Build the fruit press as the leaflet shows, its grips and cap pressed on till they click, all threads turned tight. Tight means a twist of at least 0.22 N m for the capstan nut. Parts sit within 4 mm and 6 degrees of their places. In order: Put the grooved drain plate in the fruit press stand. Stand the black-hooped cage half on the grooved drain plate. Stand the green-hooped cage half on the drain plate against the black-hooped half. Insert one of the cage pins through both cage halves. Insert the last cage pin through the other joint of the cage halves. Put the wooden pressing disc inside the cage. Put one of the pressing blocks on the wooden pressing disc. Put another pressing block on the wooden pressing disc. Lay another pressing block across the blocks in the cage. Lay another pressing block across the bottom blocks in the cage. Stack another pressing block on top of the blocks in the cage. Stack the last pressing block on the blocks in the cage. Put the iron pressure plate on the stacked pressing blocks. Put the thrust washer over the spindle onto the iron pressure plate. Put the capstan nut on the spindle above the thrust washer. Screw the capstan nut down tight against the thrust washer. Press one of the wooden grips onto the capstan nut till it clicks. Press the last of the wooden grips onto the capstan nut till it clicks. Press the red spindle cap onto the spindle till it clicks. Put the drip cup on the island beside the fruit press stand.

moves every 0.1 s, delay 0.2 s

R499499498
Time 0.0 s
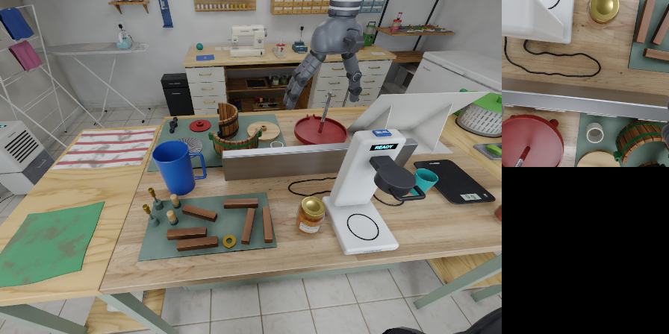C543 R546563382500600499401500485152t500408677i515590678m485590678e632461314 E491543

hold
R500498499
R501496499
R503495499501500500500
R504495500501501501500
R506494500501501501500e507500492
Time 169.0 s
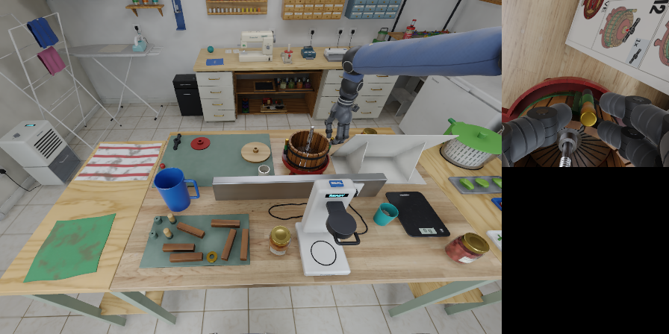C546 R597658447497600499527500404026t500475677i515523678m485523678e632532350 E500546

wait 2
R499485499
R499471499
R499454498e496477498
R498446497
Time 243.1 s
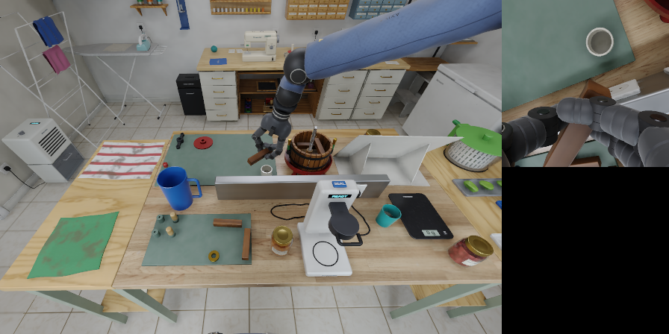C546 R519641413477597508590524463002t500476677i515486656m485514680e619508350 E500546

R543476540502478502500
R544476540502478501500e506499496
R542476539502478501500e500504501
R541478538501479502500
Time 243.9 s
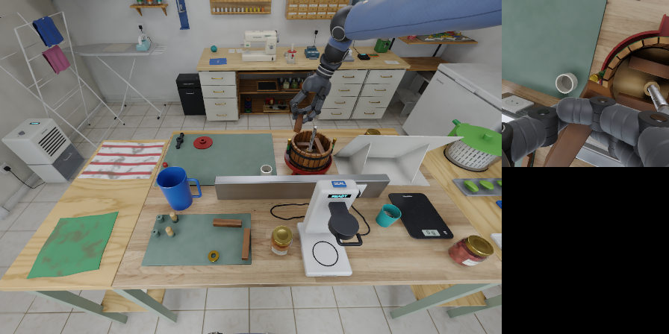C546 R555624446469595495592532523001t500476677i515486656m485514680e621507349 E500546

R516530515501492500500
R508535506500496499500
R503535502501498500500
R500534499501499500500
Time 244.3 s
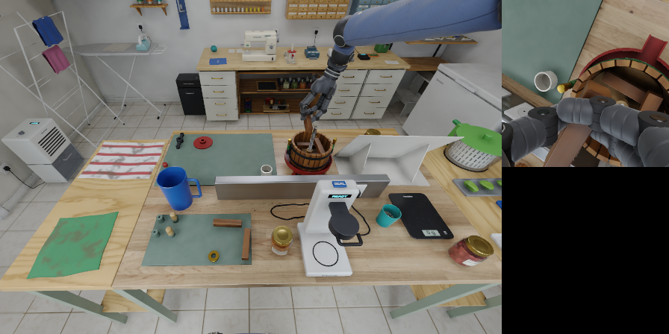C546 R563635453468594490587533536001t500476677i515486656m485514680e615514354 E500546

R499534497
R498529498
R498523499
R499511499
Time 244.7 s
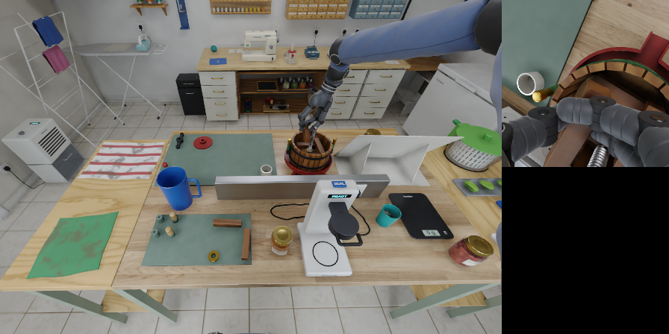C546 R564650453468594490587533537001t500476677i515486656m485514680e614523357 E500546

R499503498
hold
hold
hold
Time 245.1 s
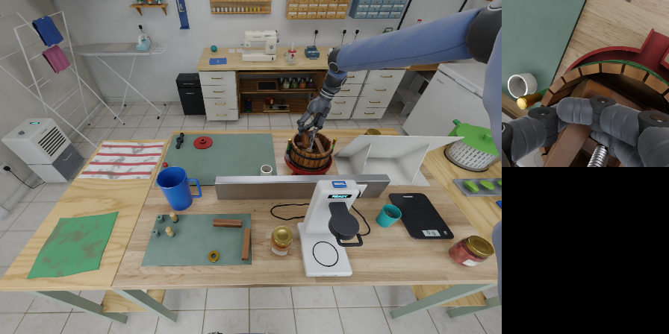C546 R564653453468594491587533537001t500476677i515486656m485514680e614525357 E500546

hold
R498498499
hold
R499497498
hold
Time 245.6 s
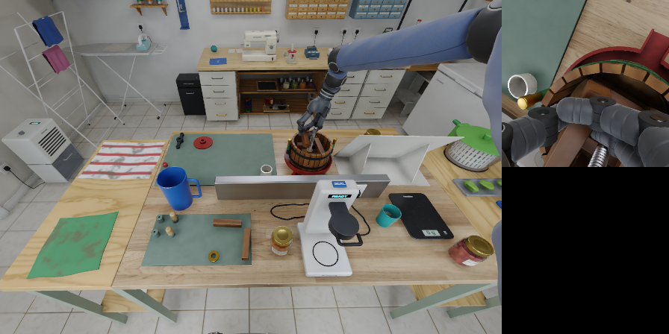C546 R563653454468594491587533537001t500476677i515486656m485514680e614525357 E500546

hold
R498510496500499500500
R497521495500498500500
R497525495
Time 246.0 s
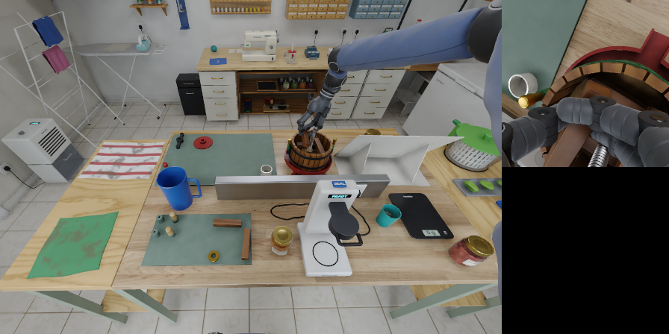C546 R563656453468594490587533537001t500476677i515486656m485514680e614526358 E500546

R498521497
R498515497
R498508498
R499503498
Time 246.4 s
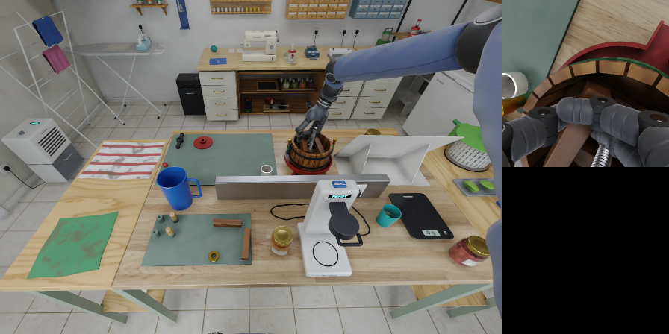C546 R563665452468594490586533538001t500476677i515486656m485514680e614531359 E500546

R499500498
hold
hold
Rt500484500m500504500
Rt500479499m500506500
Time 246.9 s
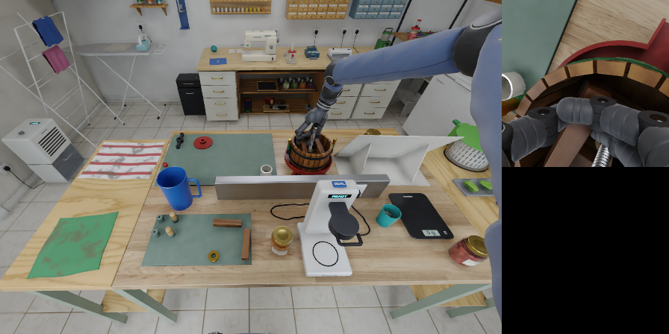C546 R563666452468594490586533538001t500476677i515486656m485514680e614532359 E500546

Rt500479498m500508500
Rt500491499m500504500
Rt500505501m500499500
Rt500510502
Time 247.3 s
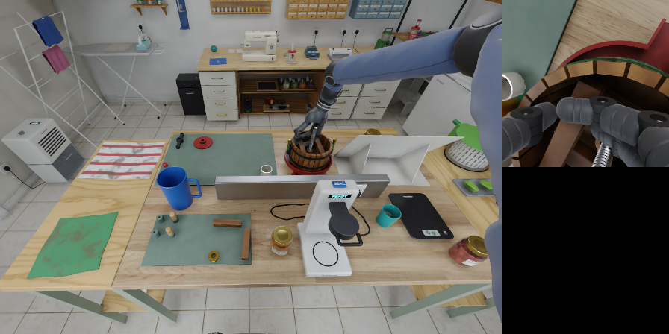C546 R563666452468594490586533538023t500457675i515486656m485520680e614532359 E500546

hold
Rt500504500m500499499
Rm500500499
hold
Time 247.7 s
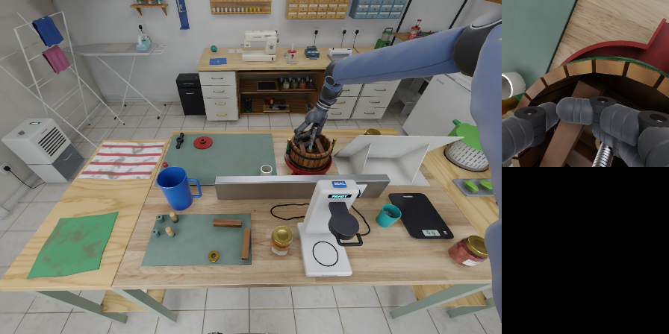C546 R563666452468594490586533538013t500466677i515486656m485518679e614532359 E500546

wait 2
R499490499
R499481499
R499472499
R499469500m500501499
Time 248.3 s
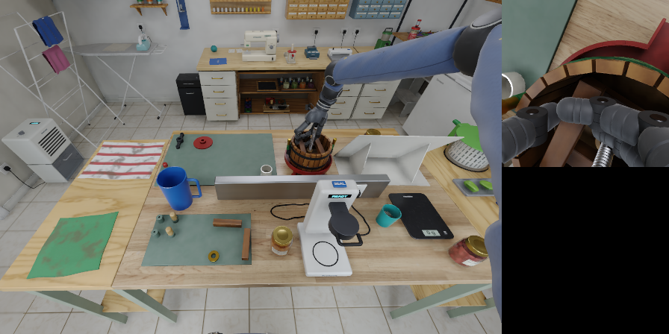C546 R563663452468594490586533538013t500466677i515486656m485518679e614530358 E500546

R499471501
R499479500
R499488499
hold
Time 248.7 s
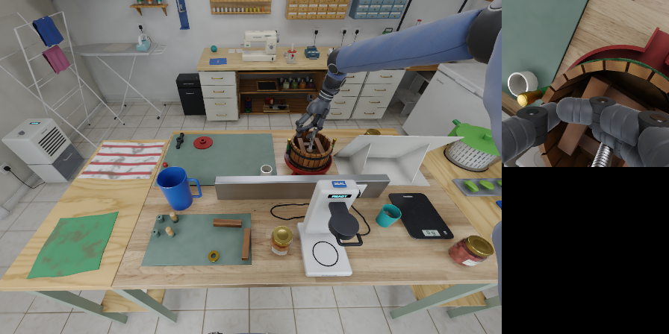C546 R563652453468594490586533538014t500466677i515486656m485518678e615523357 E500546

hold
R499485499
R499470499
R498453498
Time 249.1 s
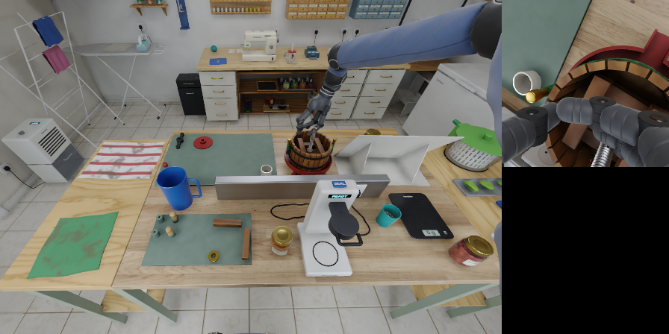C546 R563650452468594490586533538014t500466677i515486656m485519678e615522357 E500546

R496446494500501499500
R489445486500506498500
R480454475499512498500
R470478463499518498500
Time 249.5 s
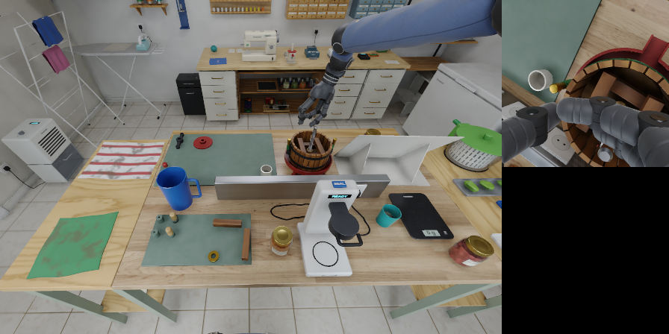C546 R562631451469595491587532537014t500466677i515486656m485519678e617509351 E500546

R463502456499522497500
R460518453499523497500
R459523454499522497500
R460526454499522497500
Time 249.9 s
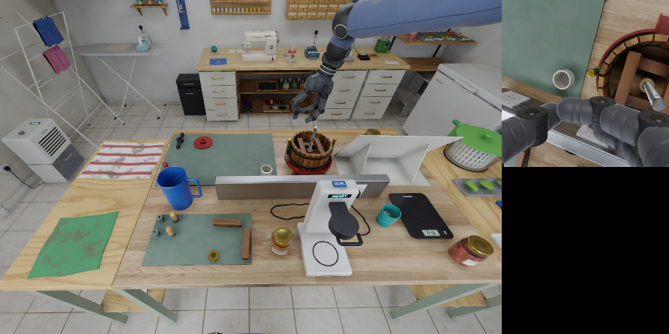C546 R549625437472596499595528511014t500466677i515486656m485519678e628508345 E500546

R460526453498523498500
R462525454498523498500e497516508
R461525454498522498500e489514512
R461525454497522498500e484515515
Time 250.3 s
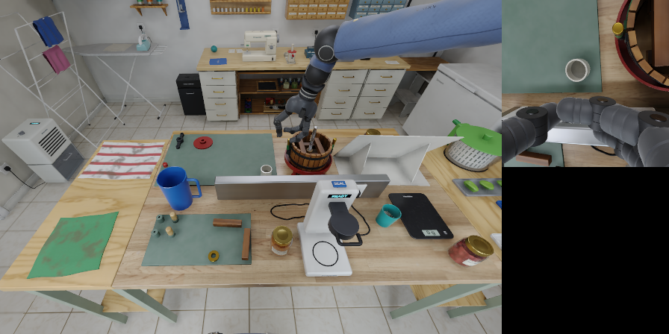C546 R533636417477597505595523478014t500466677i515486656m485519678e630514346 E500546

R461526454497523498500e481518517
R461526455497523499500e475520519
R461526455497522499500e471519520
R462526455496522499500e469519520
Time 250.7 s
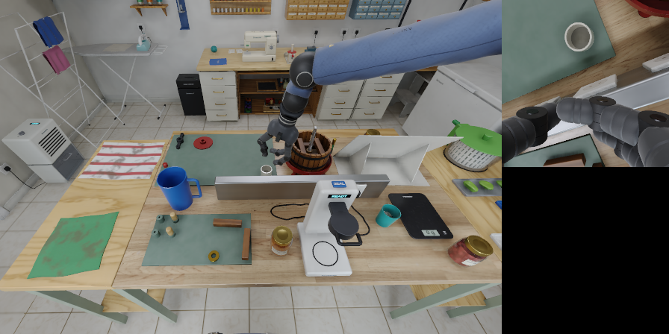C546 R518648399484598508583518448014t500466677i515486656m485519678e621521354 E500546

R462526455496522499500
R462526455496522499500
R462525455497522499500
R461526454496522500500e459525518
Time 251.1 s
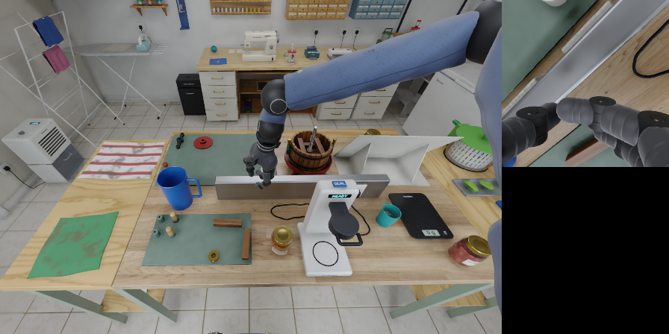C546 R500661378489599508559513420014t500466677i515486656m485519678e606529363 E500546

R464527457496521500500
R470534464497518500500
R478537475498513500500
R488533486499507500500
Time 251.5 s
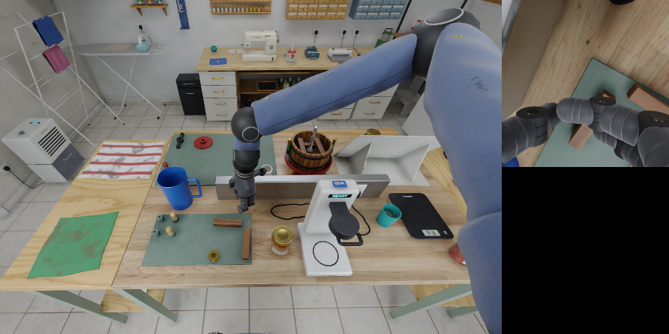C546 R487671362492599506535508407014t500466677i515486656m485519678e587540370 E500546

R496524494
R499512498500500501500
hold
R499498499
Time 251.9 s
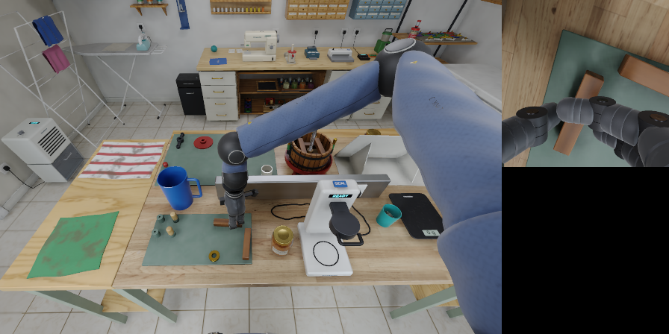C546 R483685357493600505526507404014t500466677i515486656m485519678e583550371 E500546

hold
R498501499
R498509500500499500500e499506501
R499518500500498500500e499511501
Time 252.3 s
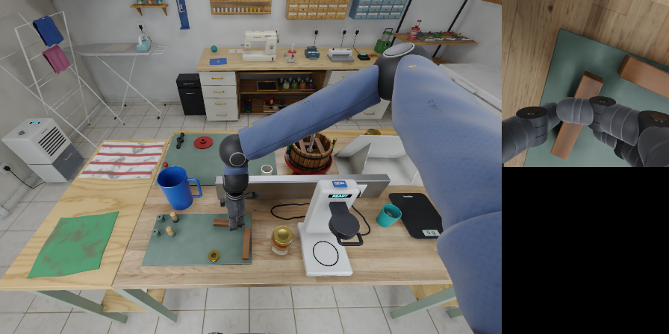C546 R483685357492600505527507404014t500466677i515486656m485519678e583551371 E500546

R500520499
R500516499
R499507499
hold
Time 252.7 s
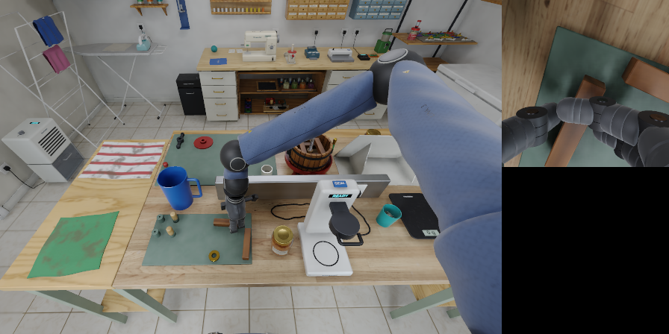C546 R483692357492600505528507404014t500466677i515486656m485519678e582555371 E500546

hold
R499499499
hold
hold
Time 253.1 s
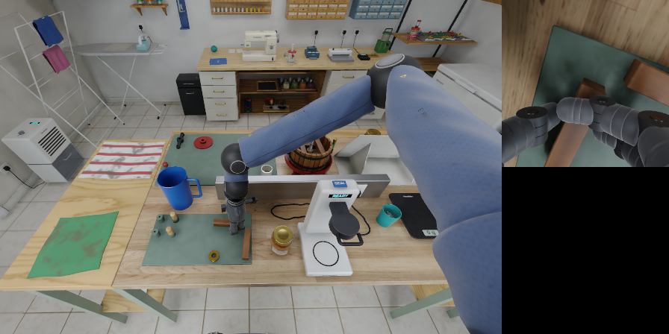C546 R483693357492600505528507404014t500466677i515486656m485519678e582556371 E500546

R499500499
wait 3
Rt500510500m500492500
hold
hold
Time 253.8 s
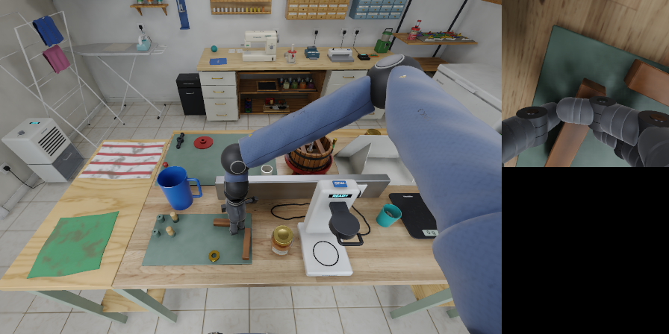C546 R483694357492600505528507404014t500466677i515486656m485519678e582556371 E500546

Rt500505500m500495500
Rt500507499m500492499
Rt500509498m500489498
Rt500511497m500486496
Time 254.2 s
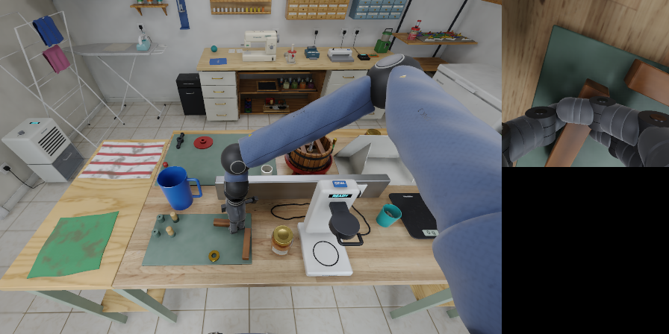C546 R483694357492600505528507404004t500474678i515486656m485514679e582556371 E500546

Rt500512496m500484494
Rt500513495m500482492
hold
hold
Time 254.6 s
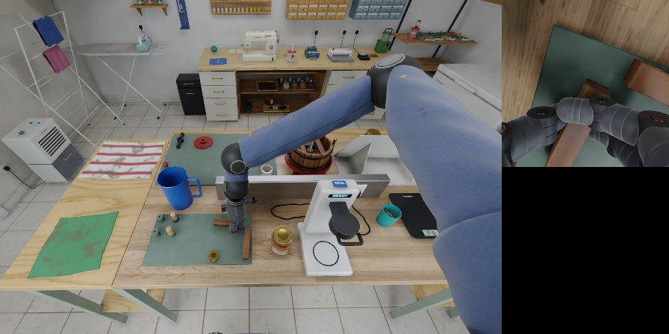C546 R483693357491600505528507404002t500475677i515486656m485513680e582556372 E500546

R500487499
R500472500
R501456502
R505447505e513460495
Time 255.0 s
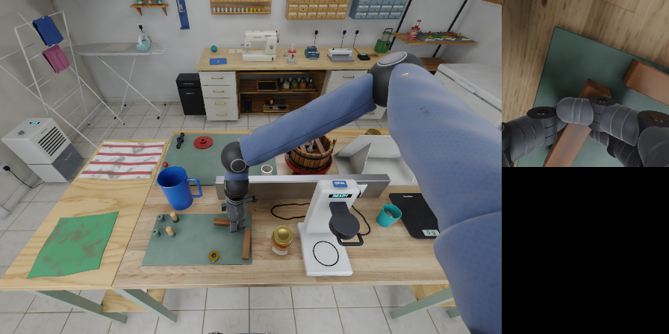C546 R483688357491599505528507404002t500475677i515486656m485513680e583552371 E500546

R518449518e526459491
R531456531500499499500
R540465540
R543473543501499499500
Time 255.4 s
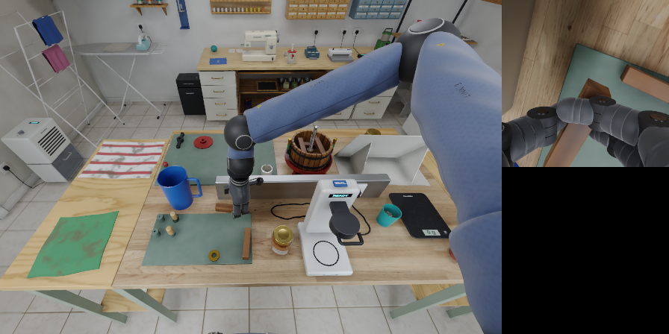C546 R491669365492600505529508405002t500475677i515486656m485513680e594537368 E500546

R544474544
R543474544e541482480
R543474543501500500500e536483480
R543473544e534484480
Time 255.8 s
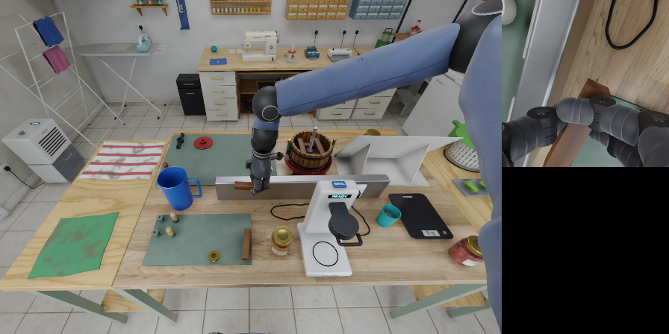C546 R509657383492599506530508405002t500475677i515486656m485513680e612528360 E500546

R543474543502499499500
R544475543
R544474544
R543474544501500499500e516489487
